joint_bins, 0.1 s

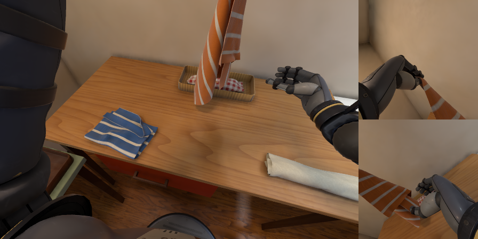R joints 43 66 -46 136 11 -46 148, 532 -148 1146, 51 84 -17, 85 -52 0, 46, tips 15 16 124, 21 77 125, 4 78 125, -13 78 122, -27 80 110. L joints 139 -7 -109 53 56 -89 78, 649 13 1482, 66 39 -64, -55 -33 -77, 0, tips 14 -42 125, 22 -52 126, 3 -50 126, -13 -47 122, -28 -49 109. Torso joints 702. Base. Head 15 52. Camera 123 19 1407, 60 16 -79, 26 -97 0

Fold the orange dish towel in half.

128 128 128 128 128 128 128 123 128 128 128 128 128 128 128 128 128 128 128 128 128 128 128 128 128 128 128 128 128 128 0 128 128 128 128 128 128 128 128 128 128 128 128 128 128 128 128 128 128 128 128 128
